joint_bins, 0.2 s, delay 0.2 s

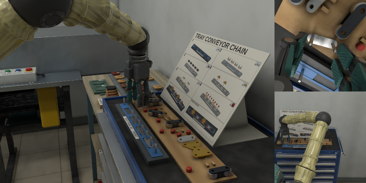R joints 128 16 55 95 -53 -69 34, 733 42 997, 0 0 -100, 44 -90 0, 55. Torso joints 535. Camera 568 -935 1400, 15 92 -35, 99 -17 -1

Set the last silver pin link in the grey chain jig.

128 128 128 128 128 128 128 34 128
